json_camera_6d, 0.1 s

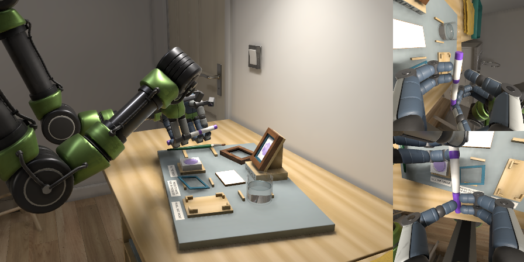R -54 28 958, 7 84 54, 46 45 -76, 3, tips 0 -11 128, 12 9 130, -12 9 130. L 25 3 976, 42 64 -65, 1 -72 -70, 18, tips 0 18 129, 12 -17 131, -12 -17 130. Base. Camera 1310, -2 -95 -30
{"right": {"position": [-0.054, 0.028, 0.958], "rotation": [0.884, -0.305, 0.355, 0.463, 0.454, -0.761], "gripper": 0.003, "thumb": [0.000, -0.011, 0.128], "index": [0.012, 0.009, 0.130], "middle": [-0.012, 0.009, 0.130]}, "left": {"position": [0.025, 0.003, 0.976], "rotation": [0.910, -0.283, 0.304, 0.009, -0.718, -0.696], "gripper": 0.018, "thumb": [0.000, 0.018, 0.129], "index": [0.012, -0.017, 0.131], "middle": [-0.012, -0.017, 0.130]}, "base": [0.000, 0.000, 0.000]}

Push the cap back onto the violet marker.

{"right": {"position": [-0.054, 0.028, 0.958], "rotation": [0.884, -0.305, 0.356, 0.463, 0.454, -0.761], "gripper": 0.000, "thumb": [0.000, 0.006, 0.117], "index": [0.012, -0.007, 0.118], "middle": [-0.012, -0.007, 0.118]}, "left": {"position": [0.025, 0.006, 0.977], "rotation": [0.907, -0.295, 0.299, 0.000, -0.713, -0.701], "gripper": 0.018, "thumb": [0.000, 0.019, 0.130], "index": [0.012, -0.017, 0.130], "middle": [-0.012, -0.017, 0.130]}, "base": [0.000, 0.000, 0.000]}
